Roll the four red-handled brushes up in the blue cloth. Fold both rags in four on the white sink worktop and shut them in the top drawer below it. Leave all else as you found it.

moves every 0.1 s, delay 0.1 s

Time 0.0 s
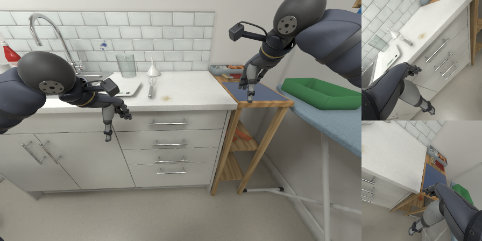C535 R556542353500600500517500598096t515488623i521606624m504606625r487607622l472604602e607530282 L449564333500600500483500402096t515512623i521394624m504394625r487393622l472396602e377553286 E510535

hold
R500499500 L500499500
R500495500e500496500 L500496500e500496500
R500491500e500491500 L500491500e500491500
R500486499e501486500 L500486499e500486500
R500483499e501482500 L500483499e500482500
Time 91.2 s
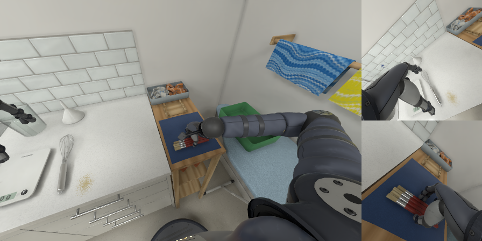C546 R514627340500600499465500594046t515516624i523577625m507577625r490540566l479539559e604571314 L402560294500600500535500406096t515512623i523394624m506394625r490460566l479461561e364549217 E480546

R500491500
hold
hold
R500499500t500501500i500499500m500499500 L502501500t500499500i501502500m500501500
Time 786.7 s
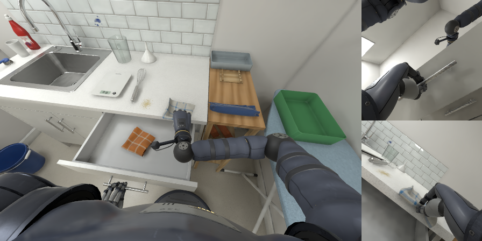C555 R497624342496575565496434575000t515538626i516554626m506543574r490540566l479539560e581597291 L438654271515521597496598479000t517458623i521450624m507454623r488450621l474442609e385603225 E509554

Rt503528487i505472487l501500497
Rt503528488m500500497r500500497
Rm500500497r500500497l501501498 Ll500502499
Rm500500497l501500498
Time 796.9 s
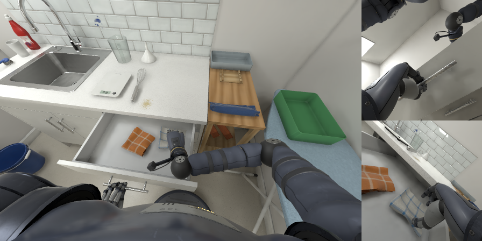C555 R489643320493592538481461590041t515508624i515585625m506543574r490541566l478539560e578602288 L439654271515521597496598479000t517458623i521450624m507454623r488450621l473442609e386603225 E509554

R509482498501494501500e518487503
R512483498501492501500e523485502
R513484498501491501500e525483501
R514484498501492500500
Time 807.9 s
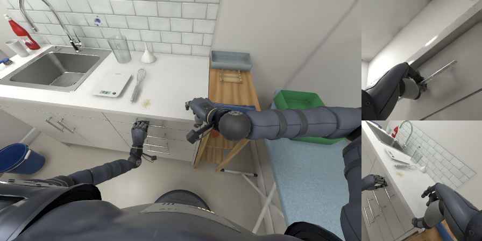C555 R512602327485594531459465584041t515508624i515585625m506543574r490541566l478539560e611561289 L451654354515521597496598480000t516458623i521450624m507455622r489453619l472445609e400616261 E509554

Ll501503499
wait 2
L500496496t503471484i499513493m498502498r499495502l499499500
Lt500495496i500494499m498487502r499486503l499489501
L499496495t499520501i501481501m499473503r499476503l500482501
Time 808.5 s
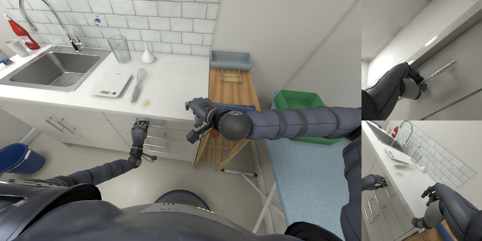C555 R512602327485594531459466584041t515508624i515585625m506543574r490541566l478539560e611561289 L451654354515521597496598479000t516458623i519448624m505453622r488447621l472442610e400616260 E509554

Lt499527502i501478502m499473504r500475501l500480500
L499499495t499527501i501480501m499484501l500488499
Lt500513500m499491500l501492499
L500502499t500503500
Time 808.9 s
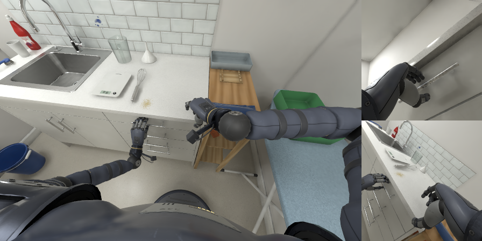C555 R512601327485594531459465584041t515508624i515585625m506543574r490541566l478539560e611561290 L450652353515520597497598480044t515485624i521425625m504427625r488423622l472423610e399616261 E509554

Lt500498500
hold
L500500499
hold
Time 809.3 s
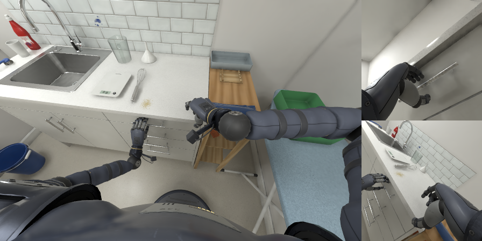C555 R512601327485594531459465584041t515508624i515585625m506543574r490541566l478539560e611561289 L450653353515521597496598479047t515484624i521423625m504423625r488422622l473420609e398616260 E509554

hold
hold
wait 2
R499502497501499500500t500494500i500506500 L498501495t500506500i500494500m500494500r500494500l500493500
R497504493501498501500t500490500i500510500 L497502489t500514500i500485500m500485500r500485500l500490499
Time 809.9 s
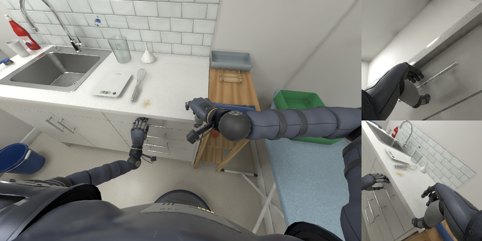C555 R512601327485594531459465584041t515508624i515585625m506543574r490541566l478539560e611561289 L450653353515521597496598479047t515484624i521423625m504423625r488422622l473420609e398616260 E509554

R496505491502498501500t500491500i500509500 L497501484t500517500i500483500m500483500r500483500l499485497
R496506490502498501500 L497498481
R495507489502497501500 L496498478
R495508489503497502500 L496498476
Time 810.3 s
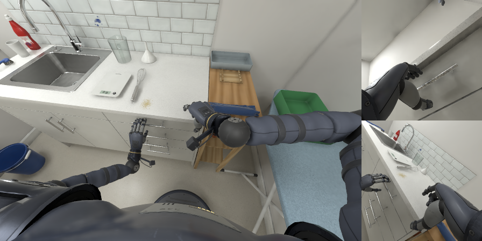C555 R510604323482593533457463582056t515498624i515596625m506543574r490541566l478539560e611564289 L449653347515521597496598479080t515501624i521405625m504406625r488405622l472405607e396615257 E509554

R494508488503497502500 L496498475
R494508487503497502500 L496498474
R494508487503496501500 L496498474
R495508488502497501500e501510497 L495498475
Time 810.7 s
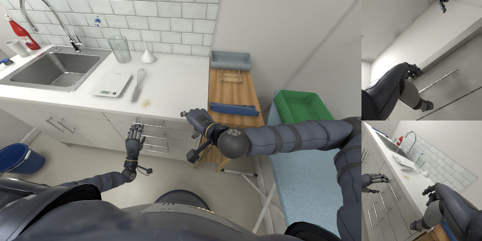C555 R507607318478591536454458578057t515498624i515596625m506543574r490541566l478539560e610571287 L447652334515521597496598479083t515503624i521404625m504404625r488404622l472403606e391612250 E509554

R496508489502497502500e499507497 L496498477
R496507490502497502500e501508496 L497499480
R496506491502498501500 L497499483
R497505493502498501500 L497498485
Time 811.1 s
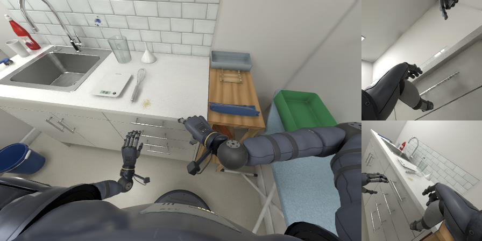C555 R505610313474589538451454574057t515498624i515596625m506543574r490541566l478539560e610575286 L445652325515521597496598479083t515503624i521404625m504404625r488404622l472403606e388609246 E509554

R498503496 L498499491
hold
hold
R500500500
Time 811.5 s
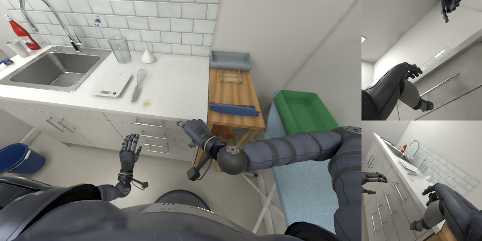C555 R504612312473588539450453573057t515498624i515596625m506543574r490541566l478539560e610576285 L445651322515521597496598479083t515503624i521404625m504404625r488404622l472403606e388609245 E509554

hold
hold
hold
hold
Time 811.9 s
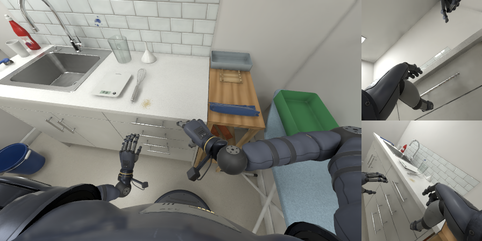C555 R504612312473588539450453573057t515498624i515596625m506543574r490541566l478539560e610576285 L445651322515521597496598479083t515503624i521404625m504404625r488404622l472403606e388609245 E509554

hold
hold
hold
hold
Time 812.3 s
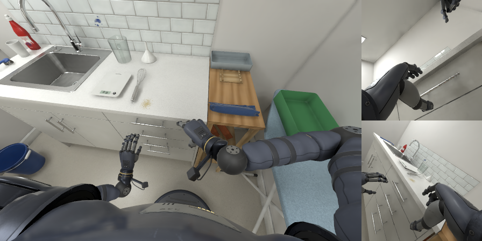C555 R504612312473588539450453573057t515498624i515596625m506543574r490541566l478539560e610576285 L445651322515521597496598479083t515503624i521404625m504404625r488404622l472403606e388609245 E509554

done
